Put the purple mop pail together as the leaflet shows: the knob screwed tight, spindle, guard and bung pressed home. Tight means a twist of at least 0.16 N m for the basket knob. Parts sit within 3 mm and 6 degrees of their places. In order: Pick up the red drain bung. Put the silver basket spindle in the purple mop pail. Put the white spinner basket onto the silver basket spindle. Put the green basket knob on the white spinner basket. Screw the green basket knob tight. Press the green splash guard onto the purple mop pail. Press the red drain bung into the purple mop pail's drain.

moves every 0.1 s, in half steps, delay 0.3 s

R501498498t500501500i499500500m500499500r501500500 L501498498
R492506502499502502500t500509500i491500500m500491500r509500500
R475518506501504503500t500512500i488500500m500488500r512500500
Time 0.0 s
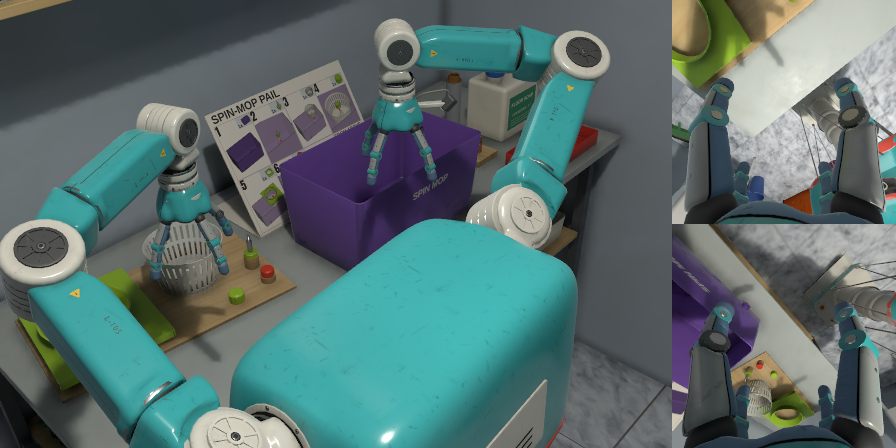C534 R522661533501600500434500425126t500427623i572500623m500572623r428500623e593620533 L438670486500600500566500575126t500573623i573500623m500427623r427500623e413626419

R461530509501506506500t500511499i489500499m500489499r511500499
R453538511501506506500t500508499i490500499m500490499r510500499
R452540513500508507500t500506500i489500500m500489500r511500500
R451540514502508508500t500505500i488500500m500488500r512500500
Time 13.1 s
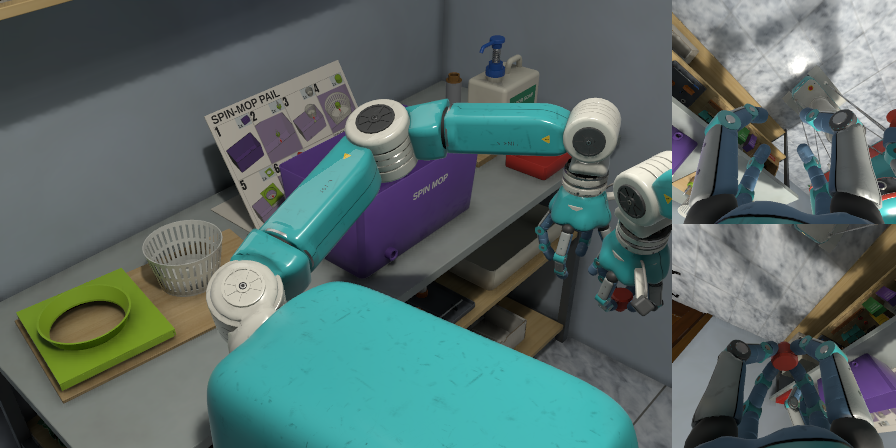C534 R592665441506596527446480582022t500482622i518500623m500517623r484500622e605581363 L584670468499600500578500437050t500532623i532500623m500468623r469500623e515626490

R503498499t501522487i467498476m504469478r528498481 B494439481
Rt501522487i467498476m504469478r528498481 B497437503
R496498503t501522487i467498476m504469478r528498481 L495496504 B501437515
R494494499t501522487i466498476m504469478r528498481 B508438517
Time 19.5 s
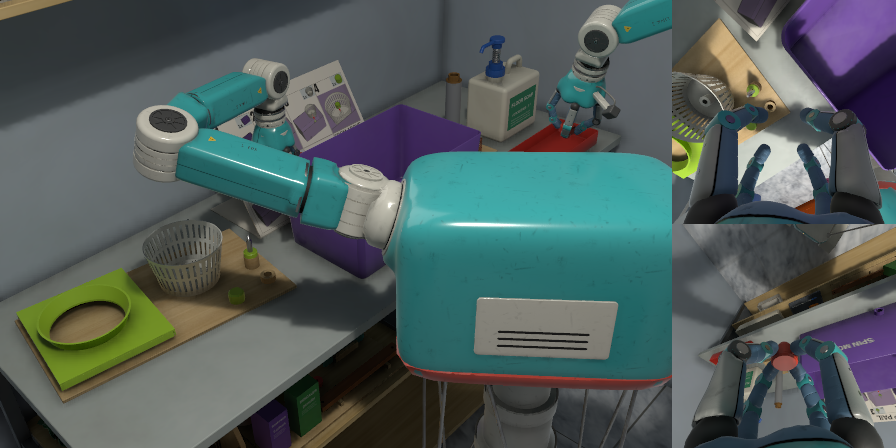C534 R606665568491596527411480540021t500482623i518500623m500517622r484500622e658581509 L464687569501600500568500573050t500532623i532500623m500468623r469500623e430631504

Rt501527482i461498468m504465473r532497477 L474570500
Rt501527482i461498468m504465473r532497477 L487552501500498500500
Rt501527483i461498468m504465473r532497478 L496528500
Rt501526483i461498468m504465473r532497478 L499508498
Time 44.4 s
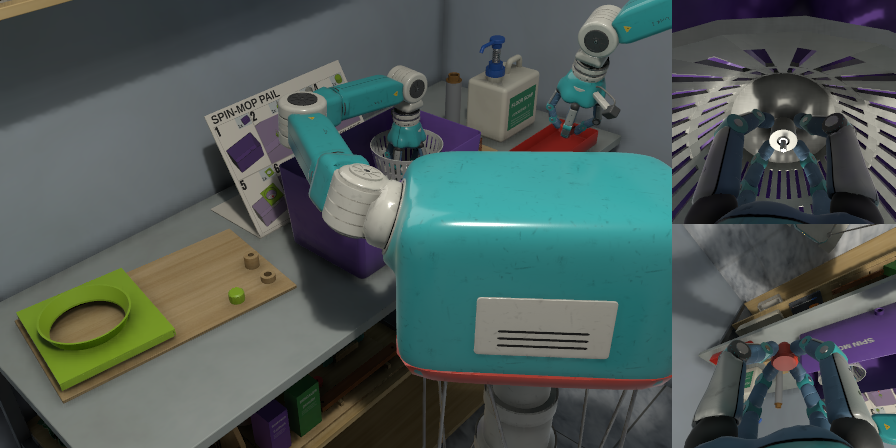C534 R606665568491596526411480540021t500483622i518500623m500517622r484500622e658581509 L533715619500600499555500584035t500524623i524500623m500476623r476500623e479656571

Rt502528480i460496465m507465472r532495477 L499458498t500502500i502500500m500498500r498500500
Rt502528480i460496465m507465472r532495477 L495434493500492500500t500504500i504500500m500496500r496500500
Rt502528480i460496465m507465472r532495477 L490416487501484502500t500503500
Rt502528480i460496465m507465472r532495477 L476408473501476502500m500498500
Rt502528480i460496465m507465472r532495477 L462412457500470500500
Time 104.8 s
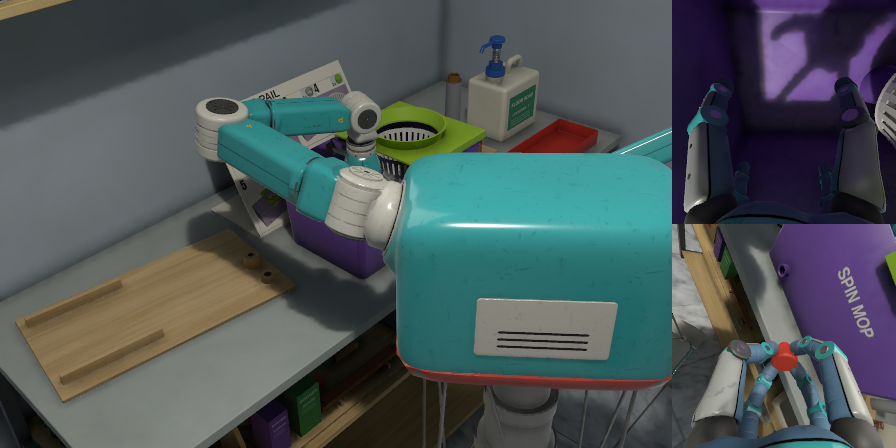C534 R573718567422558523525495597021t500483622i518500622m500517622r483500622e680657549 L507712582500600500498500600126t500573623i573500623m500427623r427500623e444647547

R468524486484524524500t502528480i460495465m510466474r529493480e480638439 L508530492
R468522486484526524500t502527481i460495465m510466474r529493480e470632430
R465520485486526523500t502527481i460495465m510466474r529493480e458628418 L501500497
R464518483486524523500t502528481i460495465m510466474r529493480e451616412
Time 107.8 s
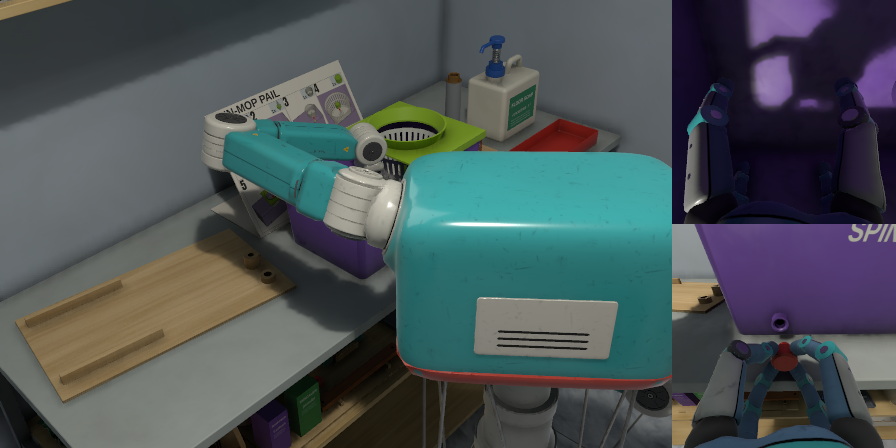C534 R534734552432520571561569539021t500483622i518500622m500517622r483500622e628737473 L510728579500600500499500600126t500573623i573500623m500427623r427500623e446654550

R475496517t502527481i460495465m510466474r529493480 L503500497
R469494520t502528481i460495465m510466474r529493480 L504500494498500501500
R471494519501498502500t502528481i460495466m510466474r529493481 L508500492
R481494512t502527481i460495466m510466474r529493481 L509498490
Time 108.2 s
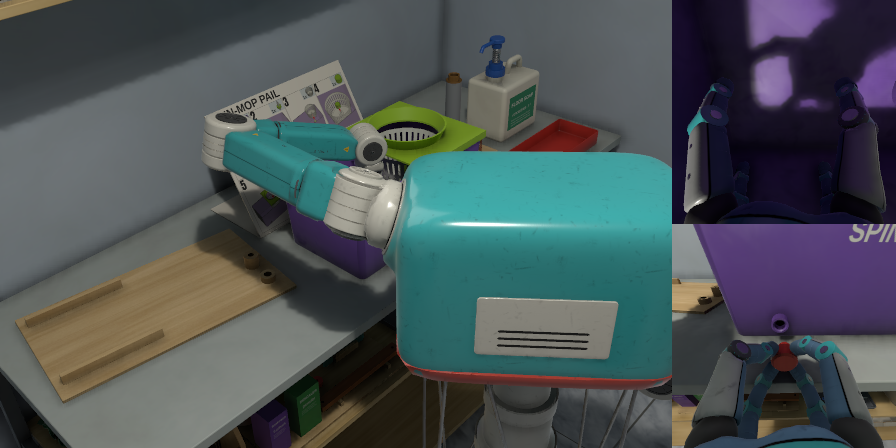C534 R533733552432520571561569539021t500483622i518500622m500517622r483500622e632737483 L510729579500600500499500600126t500573623i573500623m500427623r427500623e446654550

R494496502500500500500t502527481i460495465m510466474r529493480 L510498489
Rt502528481i460495465m510466474r529493480
R501498497t502528481i460495466m510466474r529493481 L504498494
R500498500t502527481i460495465m510466474r529493480 Lm500497499r498500500
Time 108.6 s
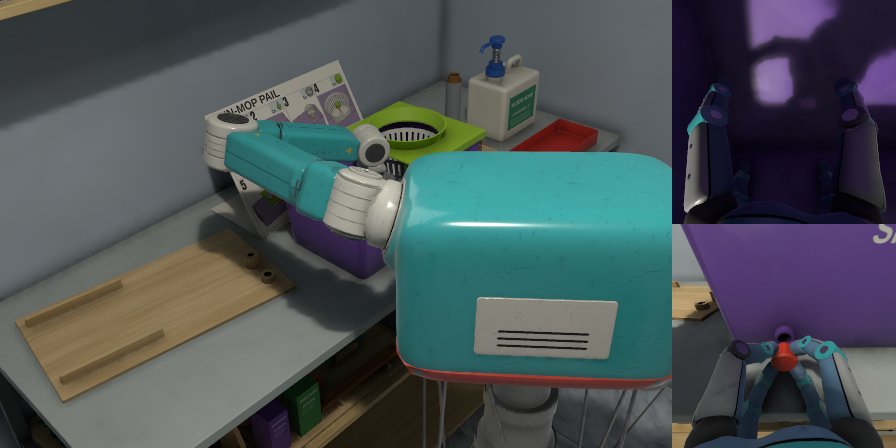C534 R527733556432519570560569539021t500483622i518500622m500517622r483500622e627736487 L511729578500600499499501600126t500573623i573500623m500428623r427500623e447655551

Rt502527481i460495465m510466474r529493480
Rt502528481i460495465m510466474r529493480 Lr498500500
Rt502528481i460495466m510466474r529493481
Rt502527481i460495466m510466474r529493481 Lr498500499
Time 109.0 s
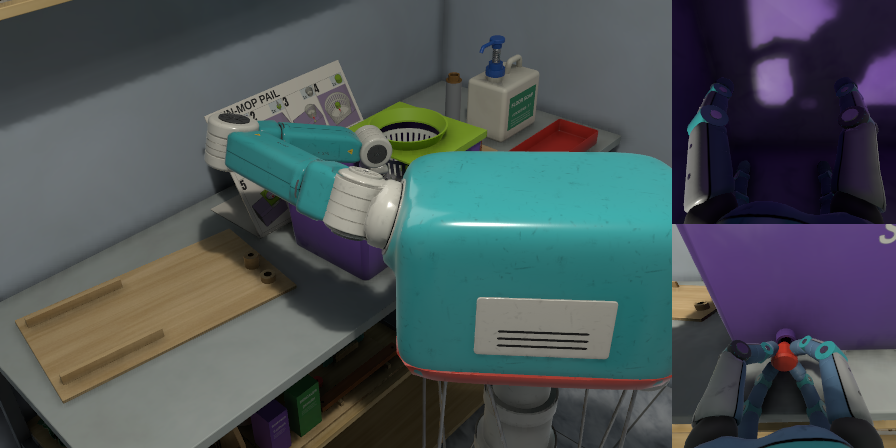C534 R527733556432519570560569539021t500483622i518500622m500517622r483500622e627736486 L512729577500600499498501600126t500573623i573500623m500428624r428500623e447655551

R501498497t502527481i460495465m510466474r529493480 Lm500501500
R509498490t502528481i460495465m510466474r529493480 L496496502m500501500r498500499
R517498480t502528481i460495466m510466474r529493481e509506466 L492496508
R522498475t502527481i460495465m510466474r529493480e507506456 L491496508r500500499
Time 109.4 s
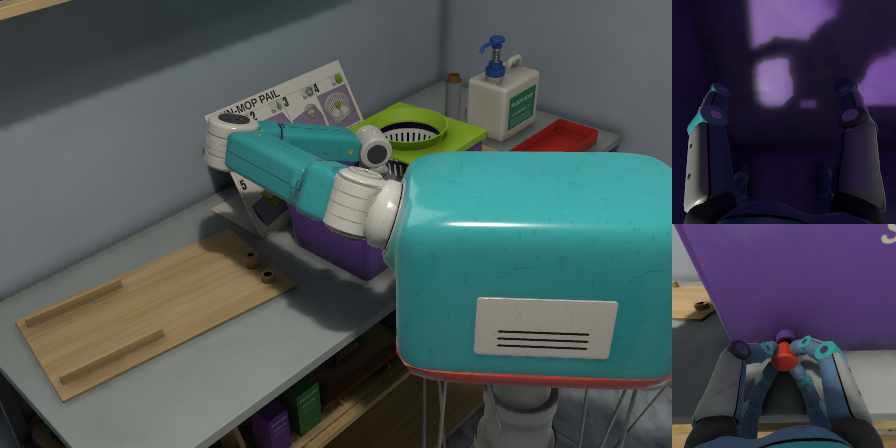C534 R527733556432519570560569539021t500483622i518500622m500517622r483500622e627736486 L512729577500600499499501600126t500573623i573500623m500427623r428500624e447655551

R519498479t502527481i460495465m510466474r529493480e508504464 L492498508r501500500
R510496489t502528481i460495465m510466474r529493480 L495498504
Rt502528481i460495466m510466474r529493481
Rt502527481i460495465m510466474r529493480
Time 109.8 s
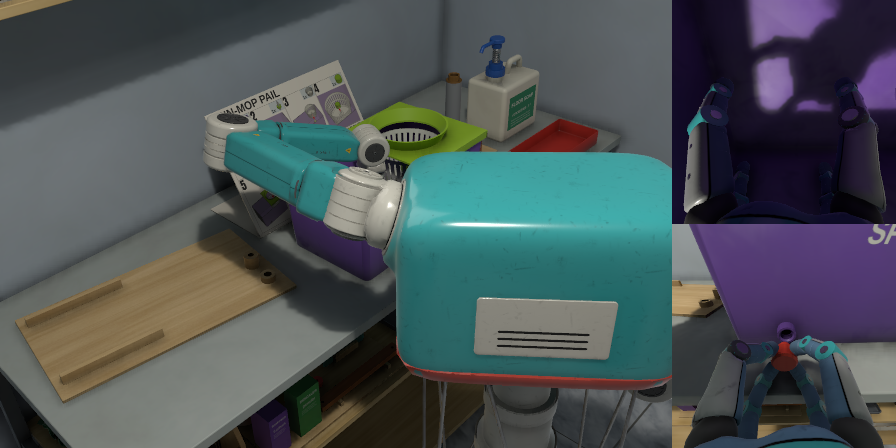C534 R531733552432520570560569539021t500483622i518500622m500517622r483500622e628737481 L510729578500600499499501600126t500573623i573500623m500428623r427500623e447655550

Rt502527481i460495465m510466474r529493480
Rt502528481i460495465m510466474r529493480
Rt502528481i460495466m510466474r529493481
R500500500t502527481i460495465m510466474r529493480
Rt502527481i460495465m510466474r529493480
Rt502528481i460495465m510466474r529493480
Rt502528481i460495466m510466474r529493481
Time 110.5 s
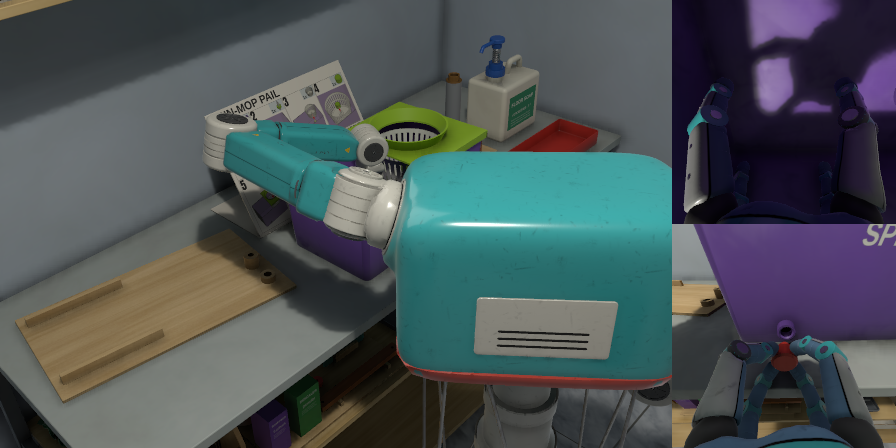C534 R532733552432519570560569539021t500483622i518500622m500517622r483500622e629737479 L510729579500600499499501600126t500573623i573500623m500428623r427500623e447655550

Rt502527481i460495465m510466474r529493480
Rt502527481i460495465m510466474r529493480
R503498501t502528481i460495465m510466474r529493480 L501498502
Rt502528481i460495466m510466474r529493481 L503498503500502500500 B499500502
R503498503t502527481i460495465m510466474r529493480 L503496503 B499500504
R502498504500502500500t502527481i460495465m510466474r529493480 L503496503 B499500506
R502498506t502528481i460495465m510466474r529493480 L502498506 B498500509
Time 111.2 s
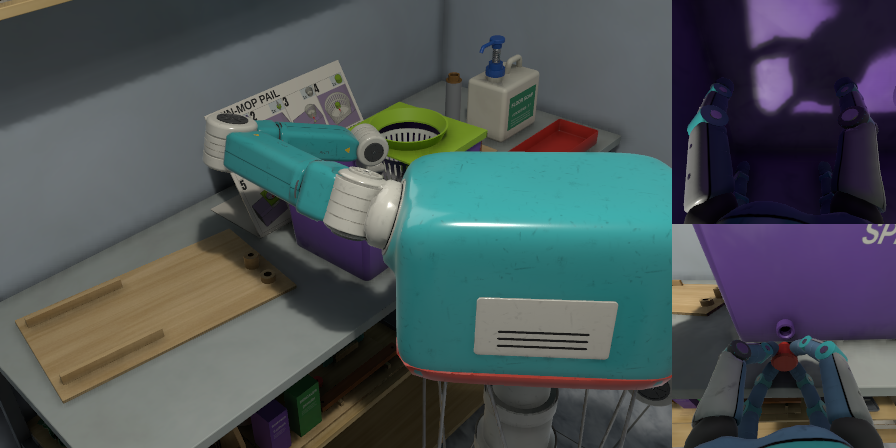C534 R532733552432519570560569539021t500483622i518500622m500517622r483500622e629737479 L510729579500600499499501600126t500573623i573500623m500428623r427500623e447655550

R504496505t502528481i460495466m510466474r529493481 L505498507 B497500511
R505496507502502499500t502527481i460495465m510466474r529493480 L508496508503502501500 B496501513
R506498510500504500500t502527481i460495465m510466474r529493480 L510496513500504500500 B496501515
R509498512500504500500t502528481i460495465m510466474r529493480 L513496516500504500500 B495501516
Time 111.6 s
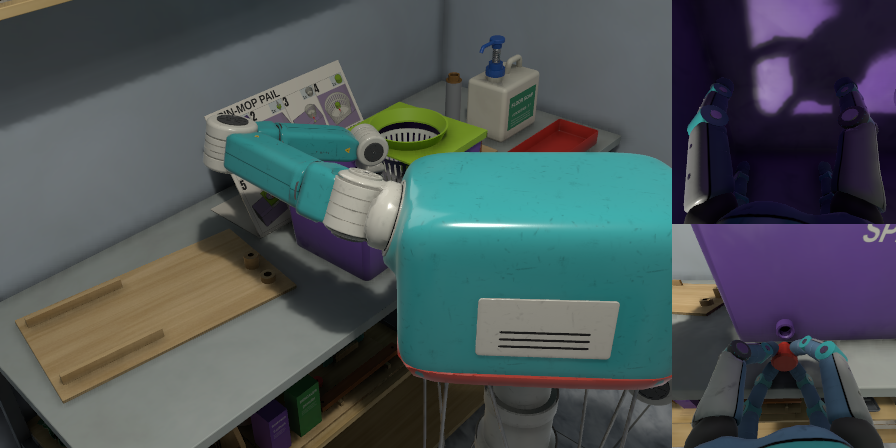C534 R531733552431520570560570539021t500483622i518500622m500517622r483500622e629737479 L510729578500600499498501600126t500573623i573500623m500428623r427500623e447655549

R512496515500504500500t502528481i460495466m510466474r529493481 L516498520500506500500 B495502517
R515496518500506500500t502527481i460495465m510466474r529493480 L520498520500506500500 B495503519
R514498521500506500500t502527481i460495465m510466474r529493480 L520496525500506500500 B494503521
R514498521500506500500t502528481i460495465m510466474r529493480 L521496524500506500500 B493504523
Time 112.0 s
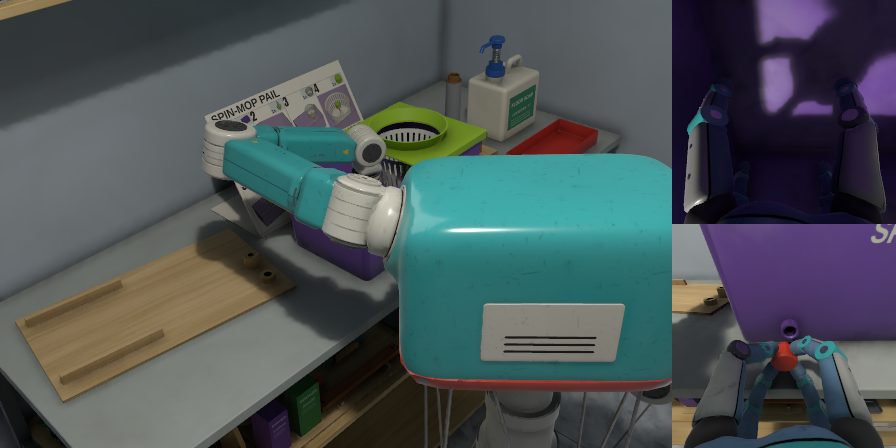C534 R531733551431520569560569540021t500483622i518500622m500517622r483500622e629737479 L509729578499600500497500600126t500573623i573500623m500428623r427500623e447656545

R515496518500506500500t502528481i460495466m510466474r529493481 L521496525502506499500 B493504525
R515496520500508500500t502527481i460495465m510466474r529493480e501500504 L523498526502506499500 B493505527
R515496523500508500500t502527481i460495465m510466474r529493480 L523498528500508500500 B492506529
R517498524502508499500t502528481i460495465m510466474r529493480 L525496530500508500500 B492506531
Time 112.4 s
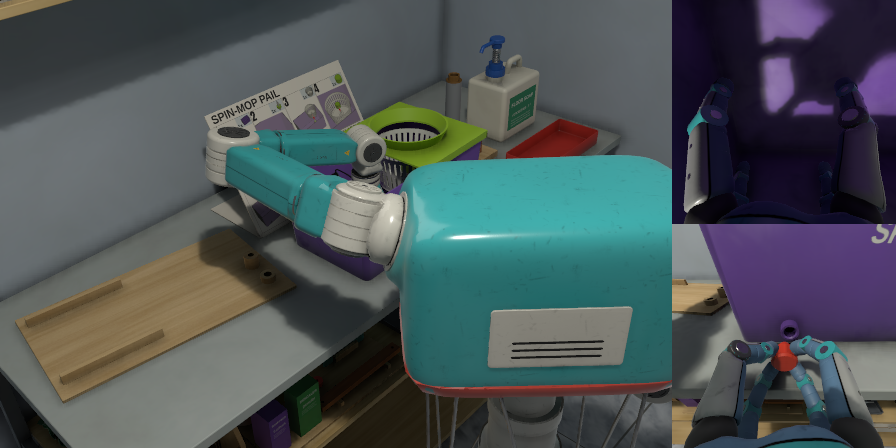C534 R531733551430520569560569540021t500483622i518500622m500517622r483500622e630737480 L508729577499600499497501600126t500573623i573500623m500428623r427500623e448657541

R519496522502508501500t502528481i460495466m510466474r529493481 L525496528500508500500 B492507534
R516496523501508502500t502527481i460495465m510466474r529493480 L524496529500506500500 B492508534
R519498526500508500500t502527481i460495465m510466474r529493480 L528498532500508500500 B491508536
R520498526500508500500t502528481i460495465m510466474r529493480 L530496532502510500500 B491509537
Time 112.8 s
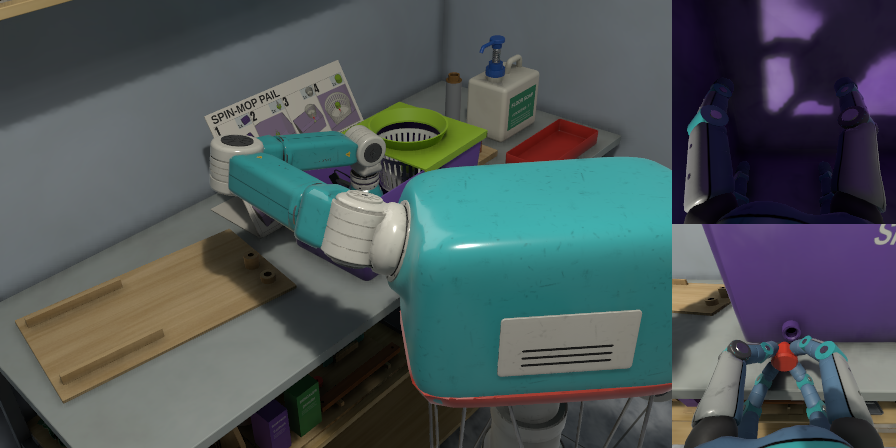C534 R530733551430519569559569541021t500483622i518500622m500517622r483500622e630737481 L508729577499600500496500600126t500573623i573500623m500428623r427500623e451659536

R522496526500510500500t502528481i460495466m510466474r529493481 L531496532502510500500 B491510537
R523496526500510500500t502527481i460495465m510466474r529493480e503500504 L531498535500508500500 B491511537
R523498527500510500500t502527481i460495465m510466474r529493480 L532498535500508500500 B491511537
R522498527500508500500t502528481i460495465m510466474r529493480 L531498534500510500500 B491512537
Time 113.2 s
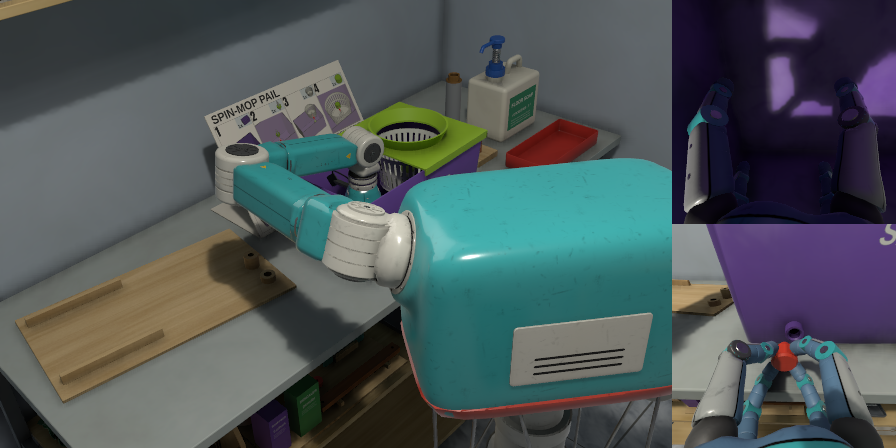C534 R529733551429519568559569542021t500483622i518500622m500517622r483500622e630737481 L507729577500600500496500600126t500573623i573500623m500428623r427500623e454660530

R521496525500508500500t502528481i460495466m510466474r529493481 L530496532500510500500 B491513537
R523496526500510500500t502527481i460495465m510466474r529493480 L532496533500508500500 B491514536
R522498524500510500500t502527481i460495465m510466474r529493480 L531498531502508500500 B491515536
R522496522500510500500t502528481i460495465m510466474r529493480 L530498530502510500500 B491515535
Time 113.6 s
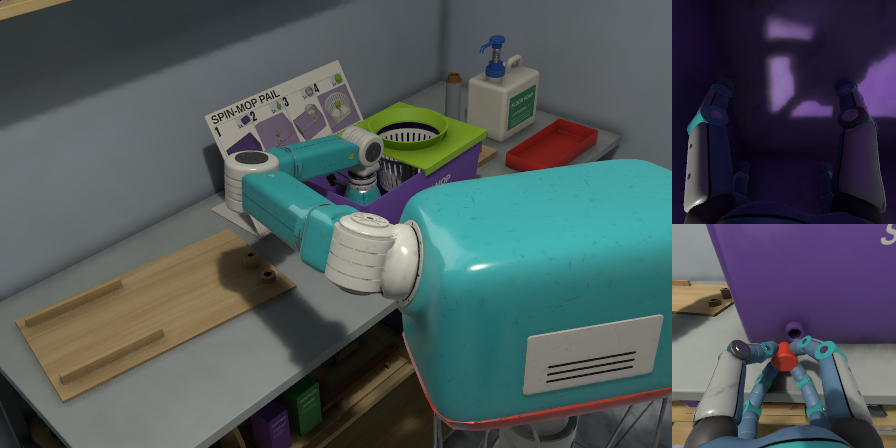C534 R529733551429519568559570541021t500483622i518500622m500517622r483500622e630737483 L507729577500600499496501600126t500573623i573500623m500428623r427500623e458661525

R519496521500508500500t502528481i460495466m510466474r529493481 L528496528500510500500 B492516534
R519498521500508500500t502527481i460495465m510466474r529493480e504502502 L527496527500508500500 B492517533
R521498521502508500500t502527481i460495465m510466474r529493480e504502502 L529498527502508500500 B492518529
R522496520502510500500t502528481i460495465m510466474r529493480e504500496 L530496528502508500500 B492518529
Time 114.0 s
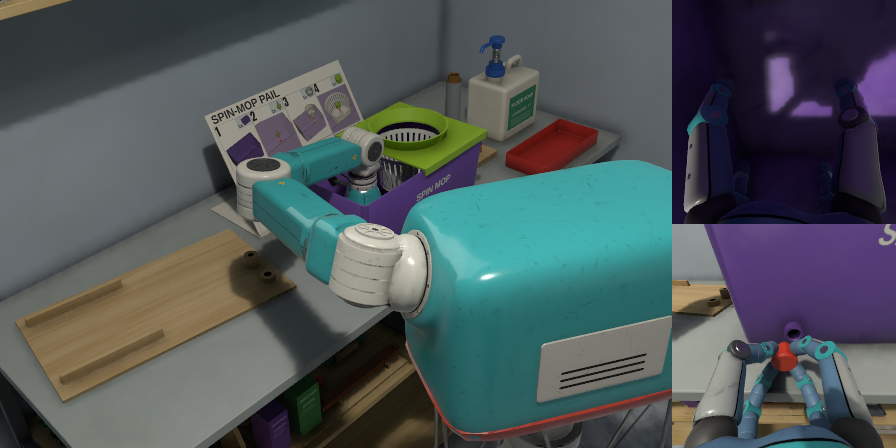C534 R529733551430520568559570541021t500483622i518500622m500517622r483500622e630737482 L507729577500600499496501600126t500573623i573500623m500428623r427500623e464662520

R518496516500508500500t502528481i460495466m510466474r529493481e502498496 L526494522500506500500 B493519528
R516498514500506500500t502527481i460495465m510466474r529493480 L524498520500506500500 B493520525
R516498514500506500500t502527481i460495465m510466474r529493480 L521500521500506500500 B494521521
R518496513500506500500t502528481i460495465m510466474r529493480 L523498517500506500500 B494521521
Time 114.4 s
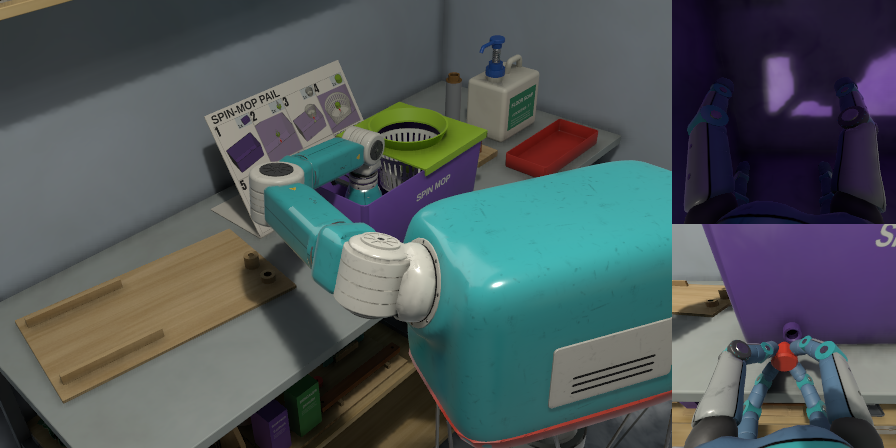C534 R530733551430519569560569541021t500483622i518500622m500517622r483500622e631737484 L507729578500600500497500600126t500573623i573500623m500428623r427500623e470663516

R513496511500506500500t502528481i460495466m510466474r529493481 L519496515502506500500 B494522516
R514498509500506500500t502527481i460495465m510466474r529493480 L521496513502506500500 B495523514
R512496507t502527481i460495465m510466474r529493480 L517496509500504500500 B496523512
R510498507500504500500t502528481i460495465m510466474r529493480 L511498509500504500500 B496524507
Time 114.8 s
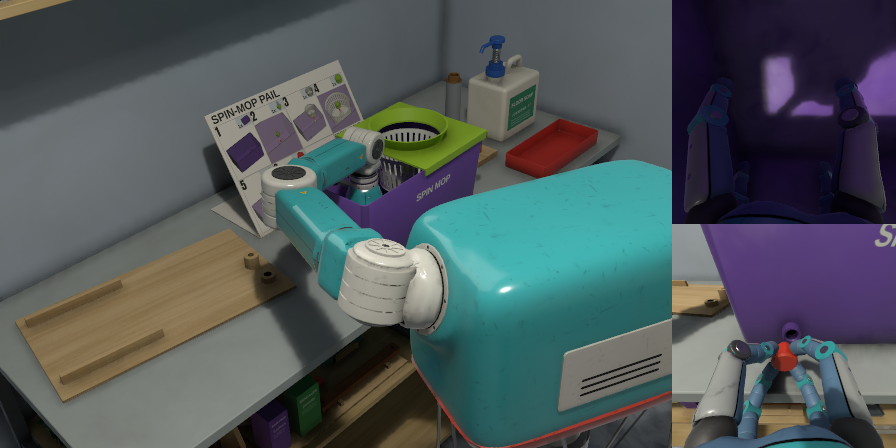C534 R530733551430519569560569541021t500483622i518500622m500517622r483500622e631737484 L508729578500600499497501600126t500573623i573500623m500428623r427500623e475664514

R512498505500504500500t502528481i460495466m510466474r529493481 L513498509500504500500
R510496501500504500500t502527481i460495465m510466474r529493480 L514496505
R508496503t502527481i460495465m510466474r529493480 L510496503500502500500
R506498501500502500500t502528481i460495465m510466474r529493480 L508496501
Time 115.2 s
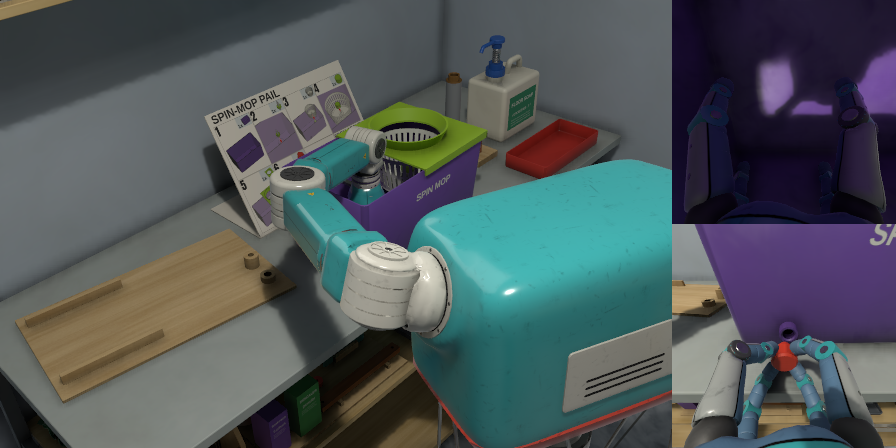C534 R531733552431520570560569540021t500483622i518500622m500517622r483500622e631737483 L509729579500600500498500600126t500573623i573500623m500428623r427500623e479664513

R504498500t502528481i460495466m510466474r529493481 L506498503500502500500
R502498500t502527481i460495465m510466474r529493480
Rt502527481i460495465m510466474r529493480 L502496500
Rt502528481i460495465m510466474r529493480
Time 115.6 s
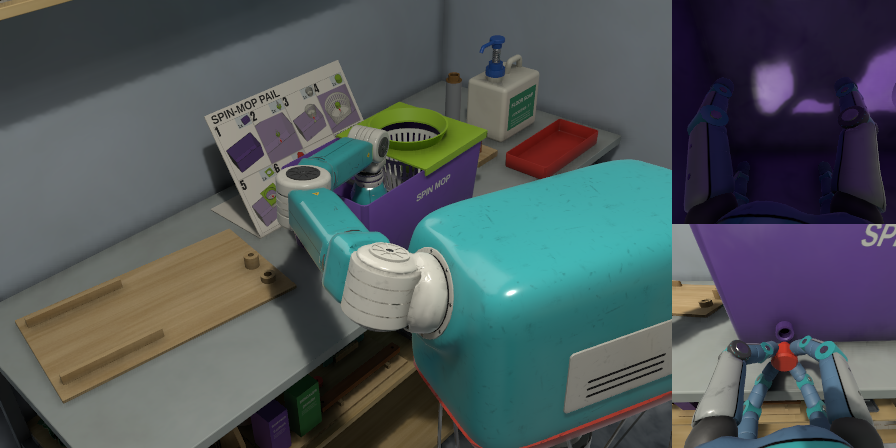C534 R532733552432520571561569539021t500483622i518500622m500517622r483500622e631737483 L510729579500600500499500600126t500573623i573500623m500428623r427500623e481664514

Rt502528481i460495466m510466474r529493481
Rt502527481i460495465m510466474r529493480
Rt502527481i460495465m510466474r529493480 B500500500
R495498506500498500500t502528481i460495465m510466474r529493480 L502498496
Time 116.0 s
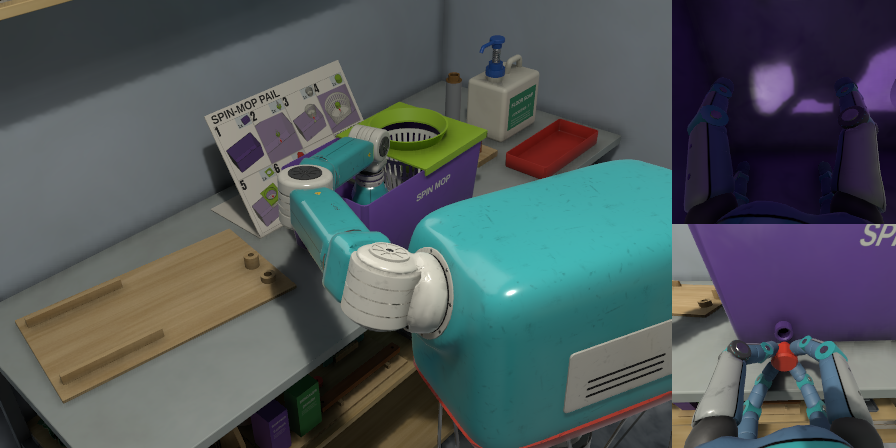C534 R532733553432520571561569539021t500483622i518500622m500517622r483500622e631737483 L511729580500600499500501600126t500573623i573500623m500428623r427500623e482664514

R489498515500496500500t502528481i460495466m510466474r529493481e493500515 L502498498500498500500
R487496513502494500500t502527481i460495465m510466474r529493480e489498513 L505496490
R487496509t502527481i460495465m510466474r529493480e485498509 L505494490502498500500
R487498511t502528481i460495465m510466474r529493480e487498509 L503498494500498500500
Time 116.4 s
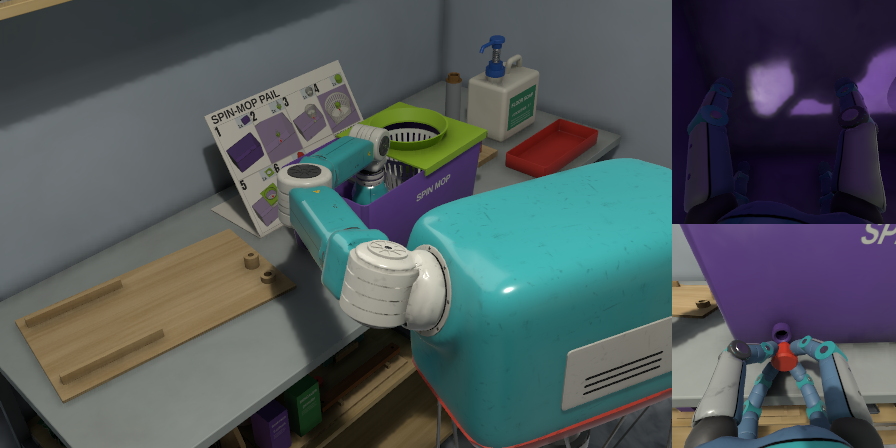C534 R531733555432520570561569539021t500483622i518500622m500517622r483500622e631737484 L511730581500600499500501600126t500573623i573500623m500428623r427500623e482664515

R489498511t502528481i460495466m510466474r529493481e489498509 L504498494
R491496509t502527481i460495465m510466474r529493480e489498509 L507496493500498500500
R491496509t502527481i460495465m510466474r529493480 L509498493
R489498511t502527481i461495466m510466474r529493480 L511498493
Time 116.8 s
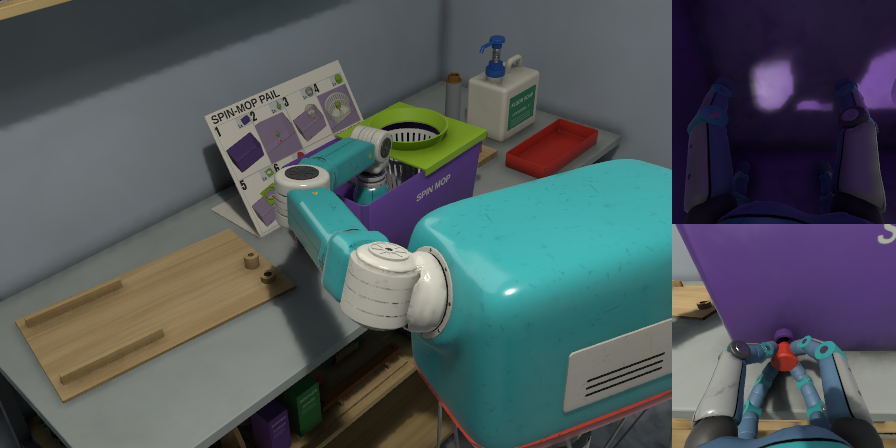C534 R528733557430519569559569541021t500483622i518500622m500517622r483500622e628737486 L512729579500600500498500600126t500573623i573500623m500428623r427500623e481664514

R487498513t502527482i461495467m510466474r529493481e492498523 L513498489m500499500
R485498515t502527482i462494468m510466474r529493481e493498530 L517498485
R484498517t502527481i462494468m510466474r529493480e489498529 L522500482m500494498r496500499
R485498513i462500469m500462469r537500469e490498521 L523502484m500490497r493500498
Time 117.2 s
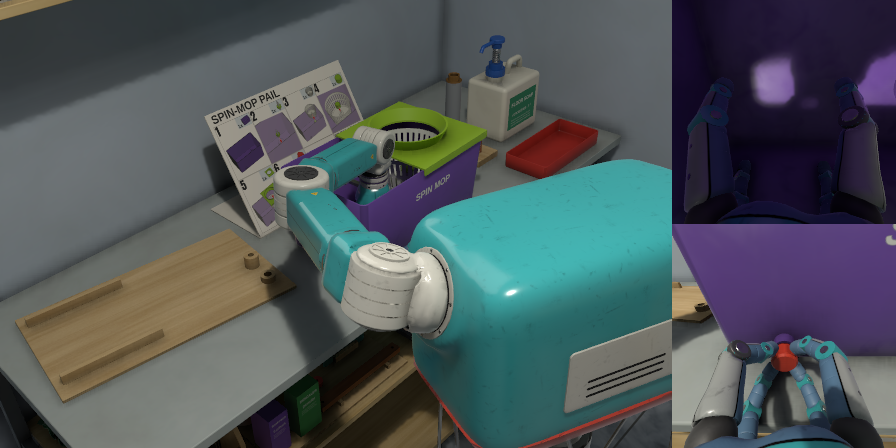C534 R526733559430519569559569541021t500483622i518500622m500517622r483500622e626736488 L513729577499600500497500600126t500573623i573500623m500431624r429500624e480664514

R489498509 Lm500487495r490500497
Lm500484494r488500495
Lm500481492r486500494
Lm500479491r485500493
